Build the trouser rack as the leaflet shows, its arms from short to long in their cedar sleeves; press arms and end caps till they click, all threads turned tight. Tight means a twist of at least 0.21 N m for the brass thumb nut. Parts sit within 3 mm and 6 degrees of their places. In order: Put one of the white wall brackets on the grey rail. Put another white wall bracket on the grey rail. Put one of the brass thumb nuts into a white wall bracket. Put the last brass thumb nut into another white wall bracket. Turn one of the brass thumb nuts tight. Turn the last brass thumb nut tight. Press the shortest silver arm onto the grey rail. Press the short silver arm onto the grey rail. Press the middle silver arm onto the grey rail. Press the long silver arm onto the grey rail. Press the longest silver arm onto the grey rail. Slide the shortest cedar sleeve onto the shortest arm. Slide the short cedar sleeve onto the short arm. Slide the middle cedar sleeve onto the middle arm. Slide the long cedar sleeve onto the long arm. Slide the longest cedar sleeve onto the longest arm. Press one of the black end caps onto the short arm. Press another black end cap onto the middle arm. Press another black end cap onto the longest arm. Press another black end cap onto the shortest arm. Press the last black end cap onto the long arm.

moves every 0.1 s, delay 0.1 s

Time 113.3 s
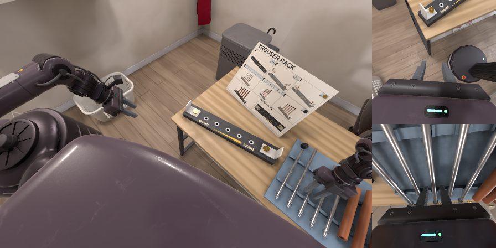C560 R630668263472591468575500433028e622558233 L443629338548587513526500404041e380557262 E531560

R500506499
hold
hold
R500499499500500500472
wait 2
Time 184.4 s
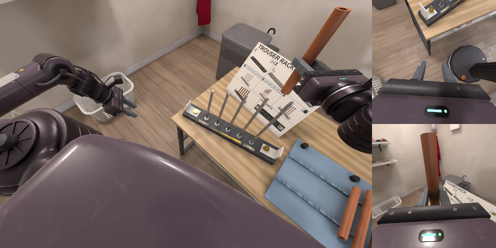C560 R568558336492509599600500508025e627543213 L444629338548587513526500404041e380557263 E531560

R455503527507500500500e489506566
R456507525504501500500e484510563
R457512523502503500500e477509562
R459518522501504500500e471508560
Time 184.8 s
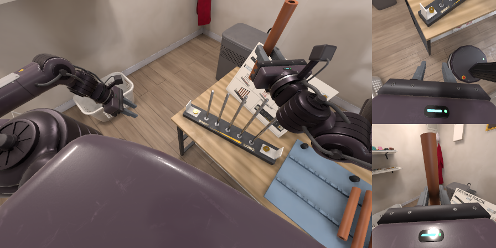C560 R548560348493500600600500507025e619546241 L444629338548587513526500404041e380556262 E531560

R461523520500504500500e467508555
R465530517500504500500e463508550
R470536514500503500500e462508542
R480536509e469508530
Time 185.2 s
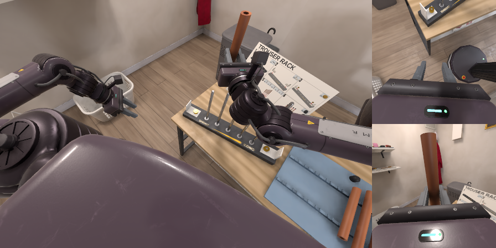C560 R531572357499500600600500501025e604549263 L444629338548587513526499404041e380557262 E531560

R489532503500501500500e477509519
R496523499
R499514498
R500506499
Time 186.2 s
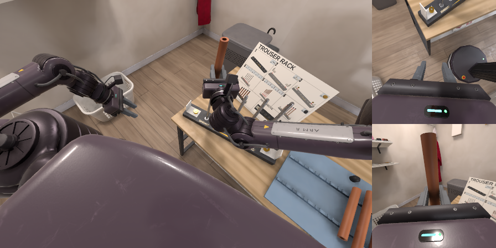C560 R527586359500500600600500500025e596553269 L444629338548587513526499404041e380556262 E531560

R502499497
hold
hold
hold
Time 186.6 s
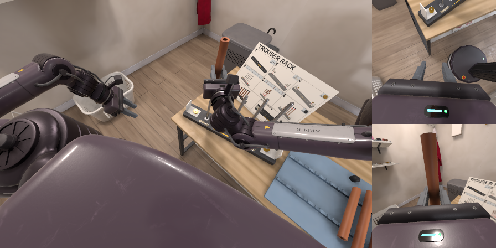C560 R527586359500500600600500500025e597552269 L444629338548587513526500404041e380556262 E531560

R500502498
R500504498501500500500
R500505499
R500505499
R501505498
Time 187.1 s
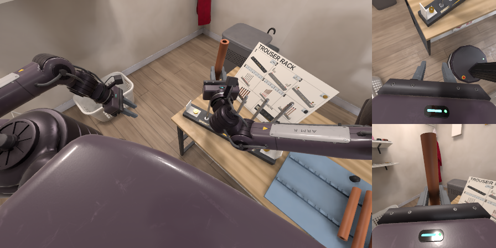C560 R527588359500499600600500500025e596553269 L444629338548587513526500404041e380556262 E531560

R501505498
R501505498
R500504498
R500502499e497498502
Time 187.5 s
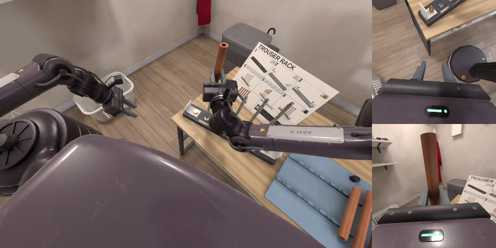C560 R527590359500499600600500500025e595554270 L444629338548587513526500404041e380556262 E531560

Re498498502
hold
hold
R501506498
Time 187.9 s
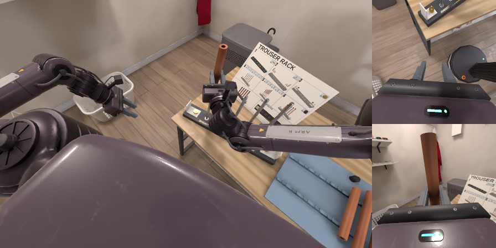C560 R527591359500499600600500500025e594554270 L444629338548587513526500404041e380556262 E531560

R500515498
R500526498e493524501
R500535499e493539497
R500544498e492551491
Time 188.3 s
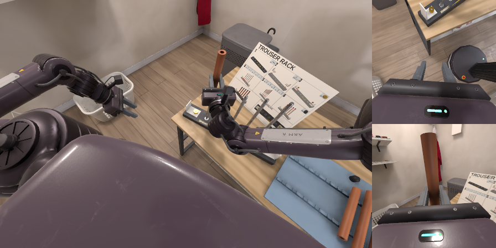C560 R527598359500500600600500500025e592559271 L444629338548587513526500404041e380556262 E531560

R500549498e491556485
R500551498e487556481
R500551498e484547482
R500548498e482537486
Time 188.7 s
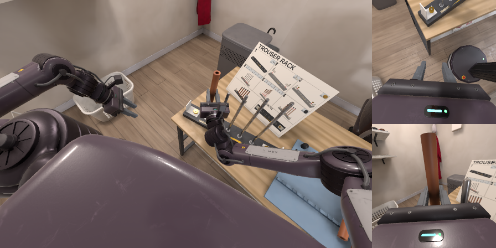C560 R527619359500499600600500500024e588582265 L444629338548587513526500404041e380556262 E531560

R501541499e482531486
R501531499
R500523498
R500515498
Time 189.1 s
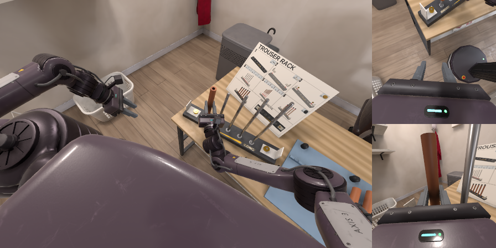C560 R527639359500499600600500500024e580597258 L444629338548587513526500404041e380556262 E531560

R500510498
R500507499
R501504499
R501501499
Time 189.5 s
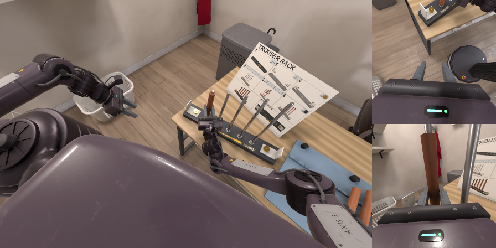C560 R527644359500499600600500500024e577599257 L444629338548587513526500404041e380556262 E531560

hold
hold
hold
R501500499500500500514
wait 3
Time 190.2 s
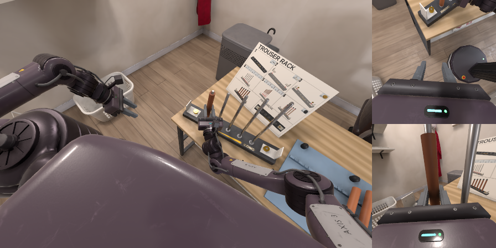C560 R527644360500499600600500500024e577599257 L444629338548587513526500404041e380556263 E531560

hold
hold
hold
hold
R500499491
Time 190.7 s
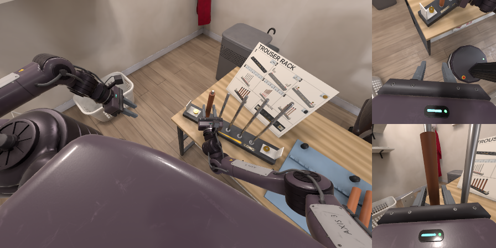C560 R527644359500499600600500500038e577599257 L444629338548587513526500404041e380556262 E531560

R500499483
R500500475499500500500
R502501468497500500497e515508482
R508504462493500500500
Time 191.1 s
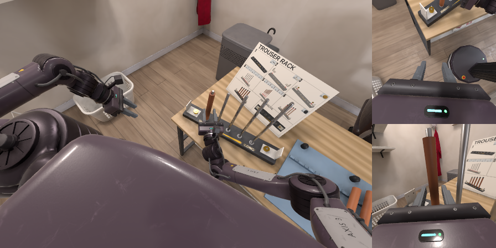C560 R527644351500501600600500500038e580600255 L444629338548587513526499403041e380556262 E531560

R516506460490500500500
R527509460487499500500
R537513459484499500500
R546513460483499500500e550474460
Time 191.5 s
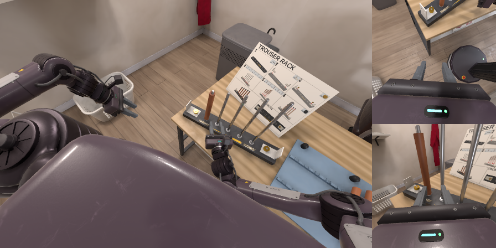C560 R537648334499518598600500501035e595598245 L444629338548587513526499404041e380556262 E531560

R550513461483498500500e548467457
R552512462483499501500e541462458
R553511463483501501500e533464450
R553510464483502500500
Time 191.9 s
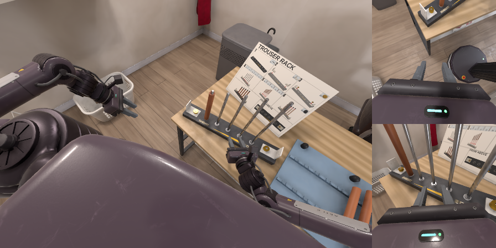C560 R561654316499546589600500502035e618581221 L444629338548587513526499403041e380556263 E531560

R552509463484503500500
R550506465485504501500
R548505466485505501500
R547504467486505501500e504471468
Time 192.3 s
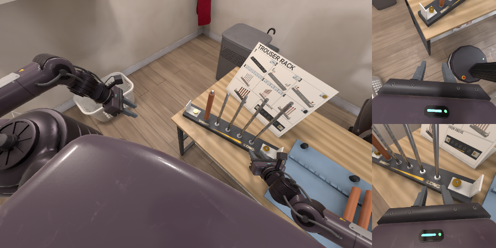C560 R581657303502564577600500497035e624570206 L444629338548587513526500403041e380556263 E531560

R547504467486505501500
R546502467485506501500
R545501466485507502500
R546500465486507502500
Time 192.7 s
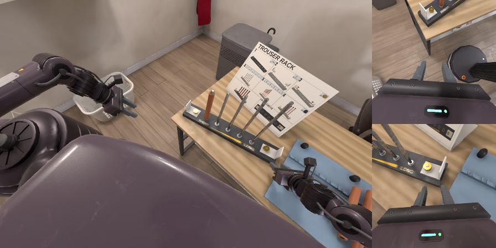C560 R604658287508580559599500487035e624557189 L444629339548587513526500403041e380556263 E531560

R546499465485508502500
R546498464485509503500
R548496462484509504500
R549494460483511505500
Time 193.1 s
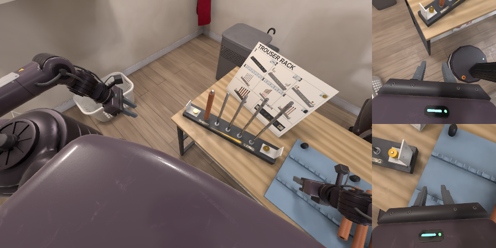C560 R622657273510591541597500476035e622553182 L444629339548587513526500404041e380556263 E531560

R550493459483513506500
R550491459483514507500
R548490460483515508500
R542492465485515508500e509498520
